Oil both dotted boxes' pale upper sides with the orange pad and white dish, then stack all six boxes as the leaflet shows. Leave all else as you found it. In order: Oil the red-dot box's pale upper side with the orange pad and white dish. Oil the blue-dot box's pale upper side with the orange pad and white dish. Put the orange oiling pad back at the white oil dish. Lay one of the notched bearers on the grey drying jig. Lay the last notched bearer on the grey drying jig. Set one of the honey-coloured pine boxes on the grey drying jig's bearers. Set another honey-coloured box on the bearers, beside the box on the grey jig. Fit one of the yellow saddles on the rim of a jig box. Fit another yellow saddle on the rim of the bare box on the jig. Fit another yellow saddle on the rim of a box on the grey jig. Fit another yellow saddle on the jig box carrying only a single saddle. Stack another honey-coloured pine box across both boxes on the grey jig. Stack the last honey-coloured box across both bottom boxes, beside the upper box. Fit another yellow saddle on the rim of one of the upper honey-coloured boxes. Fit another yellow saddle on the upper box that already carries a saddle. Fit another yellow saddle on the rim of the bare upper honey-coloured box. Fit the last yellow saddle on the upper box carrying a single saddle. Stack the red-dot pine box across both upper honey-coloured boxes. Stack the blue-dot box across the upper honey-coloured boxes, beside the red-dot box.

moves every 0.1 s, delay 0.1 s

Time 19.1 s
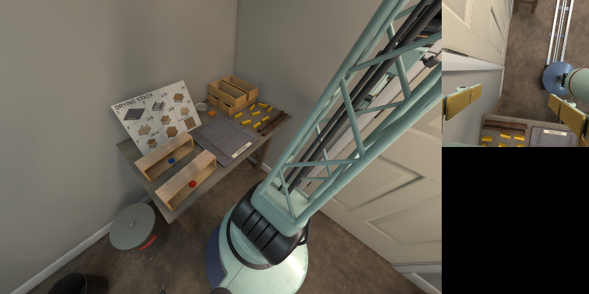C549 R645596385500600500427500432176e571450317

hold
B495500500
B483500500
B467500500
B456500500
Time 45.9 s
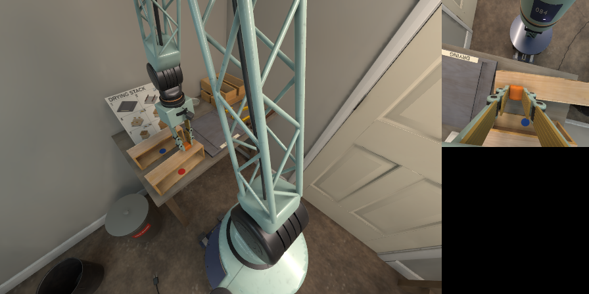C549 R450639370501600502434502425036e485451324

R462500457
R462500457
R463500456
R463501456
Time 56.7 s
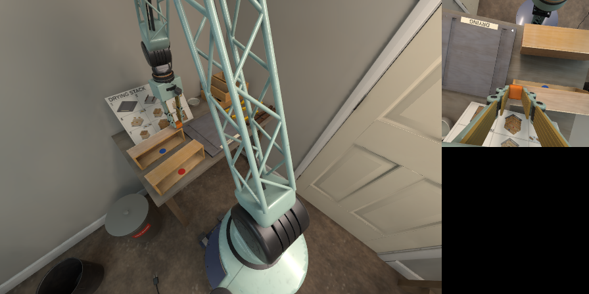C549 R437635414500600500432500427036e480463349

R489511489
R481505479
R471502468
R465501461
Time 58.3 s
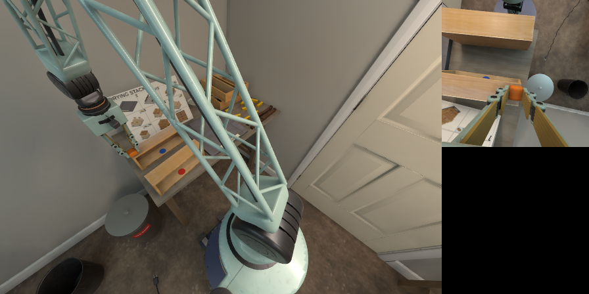C549 R387639364501600502432502427036e451465324

R502500529
R520501534
R533501538
R537500541
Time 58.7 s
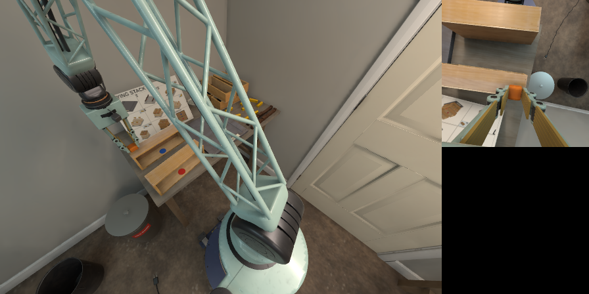C549 R390639376500600500432500427036e454466332

R539500542
R539500542
R538501542
R538500542
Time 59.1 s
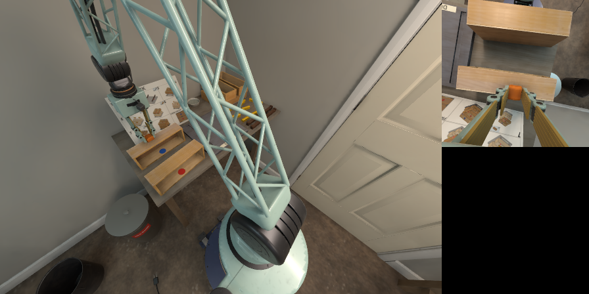C549 R404639391499600499432498427036e462465339

R538500542
R538500541
R535501538
R530501533
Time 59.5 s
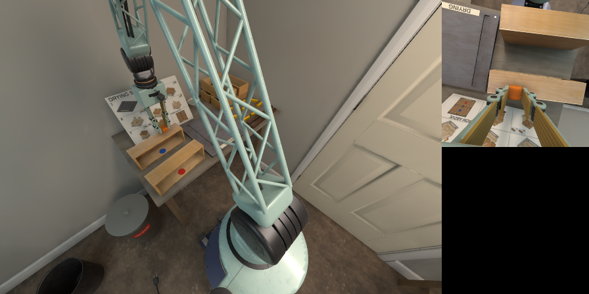C549 R420638409499600499432498427036e470466348

R521501524
R513501515
hold
R502500502
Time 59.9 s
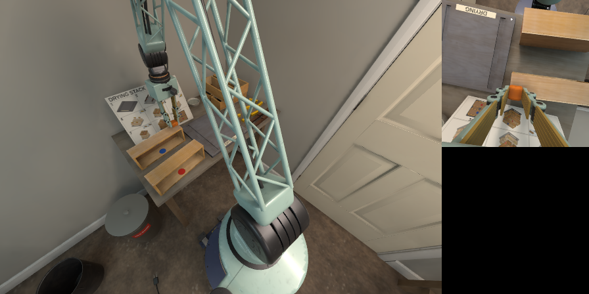C549 R430639420499600499432499427036e475467354

hold
R500500500
hold
hold
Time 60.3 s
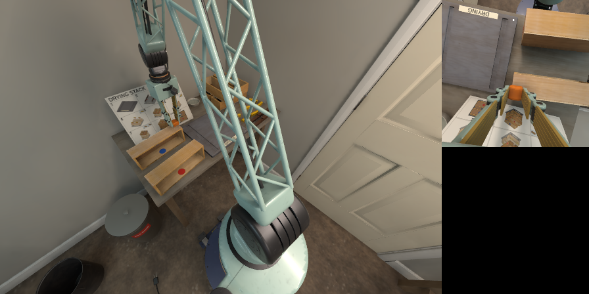C549 R430639420500600500432500427036e475467354

hold
R499501500
hold
hold
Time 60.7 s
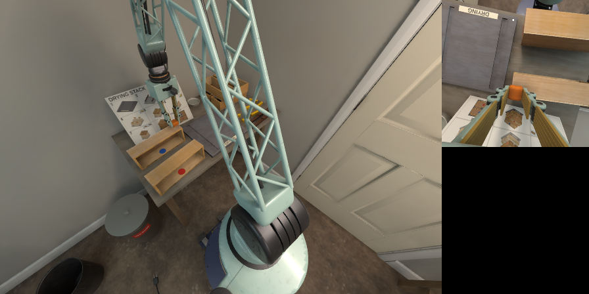C549 R430639420500600500432500427036e475467353

hold
R500492501
R500482501
R500467503
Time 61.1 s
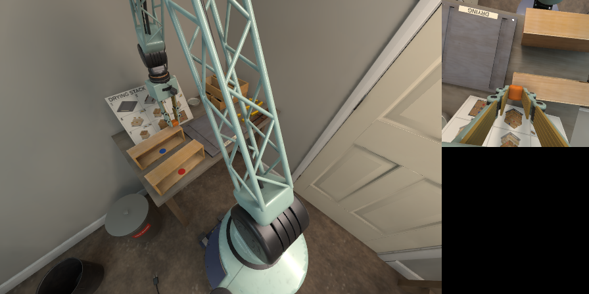C549 R430638420500600500432500427036e475466353

R501456507
R502449515
R503450523
R504456533
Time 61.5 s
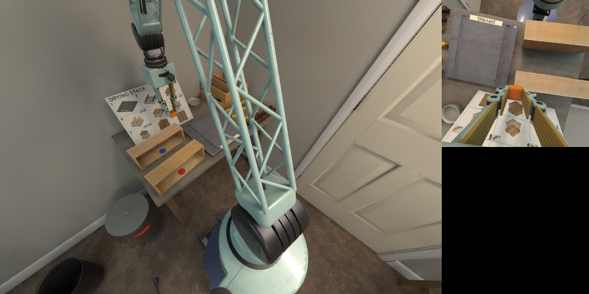C549 R430621423500600501432500427036e481461346

R506463540
R506472547
R507479551
R507485554
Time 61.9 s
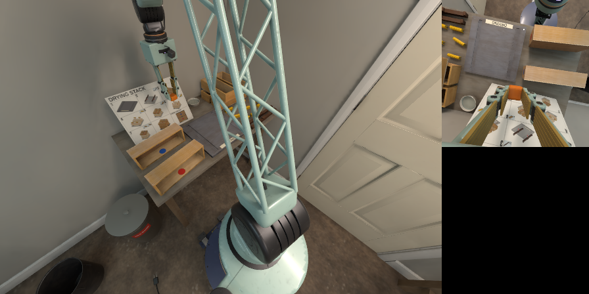C549 R433603441500600500432500427036e485463352

R508490556
R507495557
R508499558
R508503557
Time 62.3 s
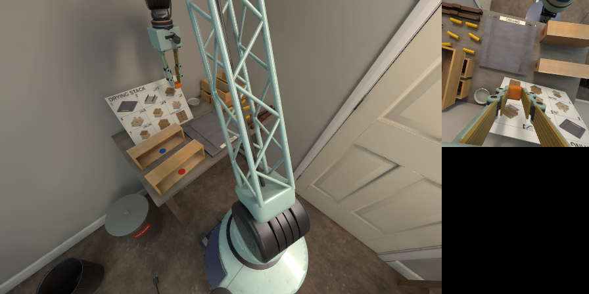C549 R436599460500600499432499427036e484470363

R508508557
R508513556
R507519555
R507527551
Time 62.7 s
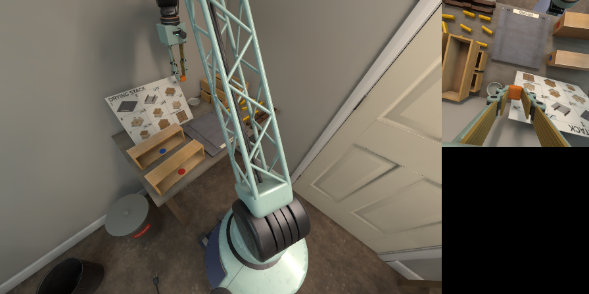C549 R440602486500600498432499427036e483487385

R507534547
R506541542502500500500
R505545537
R504550530
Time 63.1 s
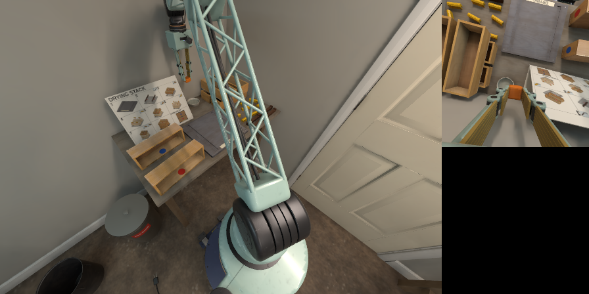C549 R442613503500600498432499427036e482500397

R504554524
R502557518
R501557514
R501556509
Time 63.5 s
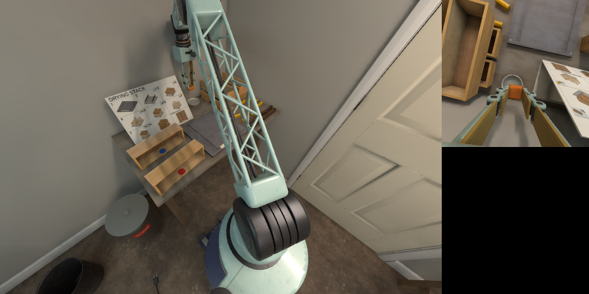C549 R444637514500600498432499427036e480518410

R501555505
R500550503
R500542501
R500529500
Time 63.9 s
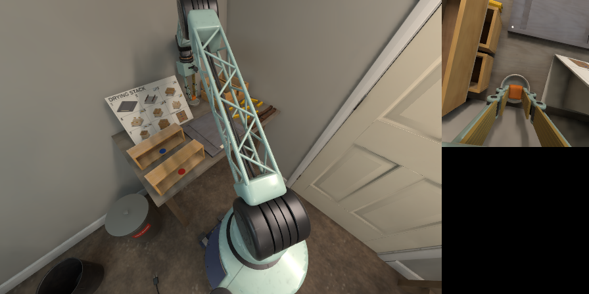C549 R444658516500600499432499427036e479527414

R500519500
R500508500
hold
hold
